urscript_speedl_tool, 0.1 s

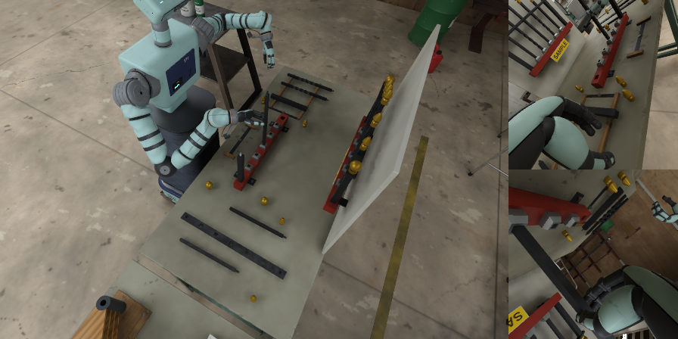R 71 819 771, 90 0 -43, 43 12 90, 7, tips 15 29 104, 20 49 105, 5 47 105. L 102 873 1232, 0 100 0, -44 0 90, 32, tips 13 -17 104, 20 -61 106, 6 -62 105. Base. Camera 1015, 3 84 54, 100 -4 0

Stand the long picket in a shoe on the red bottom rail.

speedl(in_tool([0.026, 0.003, 0.003, 0.00, 0.00, 0.00]), a=5) # right
rq_move(255) # right
set_thumb([0.000, 0.000, 0.000]) # right
set_index([0.000, 0.000, 0.000]) # right
set_middle([0.000, 0.000, 0.000]) # right
speedl(in_tool([0.000, 0.000, 0.000, 0.00, 0.00, 0.00]), a=5) # left
rq_move(155) # left
set_thumb([0.000, 0.000, 0.000]) # left
set_index([0.000, 0.000, 0.000]) # left
set_middle([0.000, 0.000, 0.000]) # left
set_base([0.000, 0.000, 0.00])
